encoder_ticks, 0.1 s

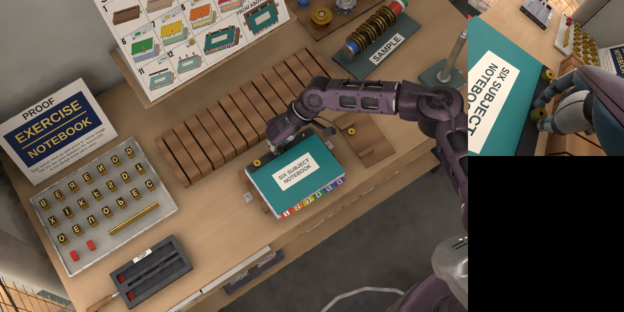R joints 76 36 -94 69 114 -48 -53, 570 -101 87, 0 2 -100, 30 95 2, 0, tips 6 33 105, 21 52 106, 6 37 58, -8 34 53, -18 33 47. Torso joints 689. Base. Camera 140 264 1413, 34 -18 -92, -64 -76 -9
2915,2455,981,2838,3348,1505,1446,0,6,33,105,21,52,106,6,37,58,-8,34,53,-18,33,47,689,0,0,2048

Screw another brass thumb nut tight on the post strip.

2915,2456,981,2839,3347,1505,1447,0,16,44,100,16,42,101,6,37,58,-8,34,53,-18,33,47,689,0,0,2048
